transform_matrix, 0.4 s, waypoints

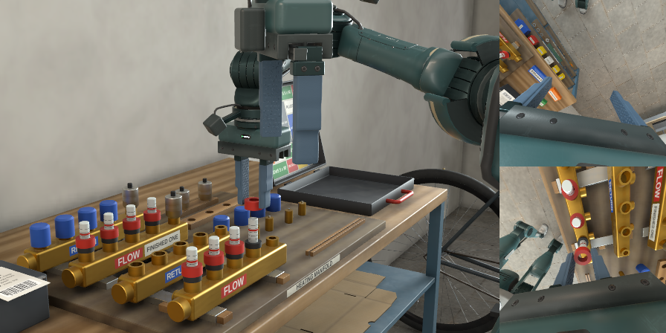R 437 -229 167, 1 0 -100, 71 -70 0, 30. L 504 230 362, 0 0 -100, 0 100 0, 110. Base. Camera 660 817 480, -20 -95 -24, -98 20 0
right matrix: 0.704 0.711 0.005 0.437 0.711 -0.704 -0.002 -0.229 0.003 0.005 -1.000 0.167; gripper: 0.030
left matrix: -1.000 -0.001 0.001 0.504 -0.001 1.000 0.000 0.230 -0.001 0.000 -1.000 0.362; gripper: 0.110
base: 0.000 0.000 0.000

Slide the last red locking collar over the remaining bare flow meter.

right matrix: 0.702 0.712 0.001 0.438 0.712 -0.702 -0.007 -0.229 -0.004 0.005 -1.000 0.145; gripper: 0.027
left matrix: -1.000 -0.002 0.001 0.504 -0.002 1.000 0.000 0.230 -0.001 0.000 -1.000 0.362
